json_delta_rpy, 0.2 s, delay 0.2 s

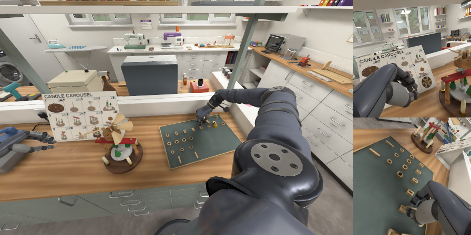R 423 -555 55, -2 -3 -100, 43 90 -4, 0, tips 15 39 124, 16 54 126, 6 44 72, -10 40 63, -21 39 58. L 685 152 212, -9 -62 -78, -69 60 -40, 5, tips 15 -37 125, 21 -57 126, 4 -57 126, -12 -57 122, -28 -60 109. Base. Head -41 43. Camera 113 -55 638, 55 -48 -68, -66 -75 0

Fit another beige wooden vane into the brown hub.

{"right": {"position": {"x": -0.2, "y": -0.2, "z": 9.2}, "thumb": {"thumb_x": 0.1, "thumb_y": -0.7, "thumb_z": 1.0}, "middle": {"middle_x": 0.0, "middle_y": 0.1, "middle_z": -1.8}, "ring": {"ring_x": 0.1, "ring_y": -0.1, "ring_z": -2.5}}}
